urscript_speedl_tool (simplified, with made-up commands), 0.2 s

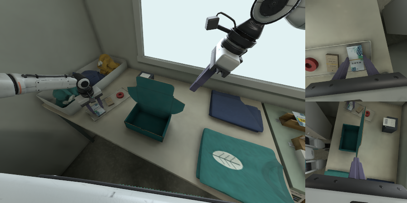R 165 269 311, -28 95 13, 40 -1 92, 0. L -378 559 421, -11 99 9, -64 0 -77, 53. Base. Head 7 49. Camera 579, 0 75 66, 100 0 0

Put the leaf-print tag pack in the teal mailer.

right: speedl(in_tool([0.000, 0.000, 0.000, 0.00, 0.00, 0.00]), a=5)
right: rq_move(255)
left: speedl(in_tool([0.000, 0.000, 0.000, 0.00, 0.00, 0.00]), a=5)
left: rq_move(162)
set_base([0.000, 0.000, 0.00])
set_head([0.00, 0.00])
